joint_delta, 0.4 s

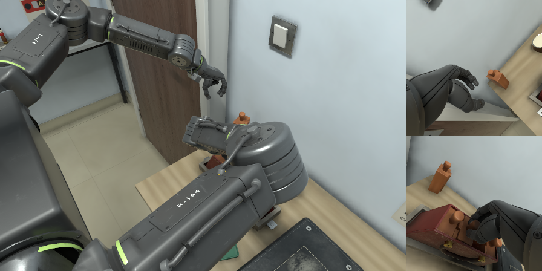R joints 96 0 -125 89 52 -69 115, 538 46 913, 7 -5 -100, 99 -14 8, 9, tips 13 29 104, 20 50 105, 5 50 105, -9 36 47, -19 35 42. L joints 105 48 -123 90 74 -38 45, 622 250 992, 0 0 -100, -99 17 0, 30, tips 12 -18 104, 20 -61 105, 5 -61 105, -8 -34 56, -18 -32 50. Torso joints 770. Base. Camera 170 -336 1550, 40 58 -71, 81 -59 -3

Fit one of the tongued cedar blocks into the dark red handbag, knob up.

R497497496497496503507491t500508498i498496498m500496498r500500500l500500500 L501501500501501499499501t500499500i500500500r500500499l500500500 T499 B500500500
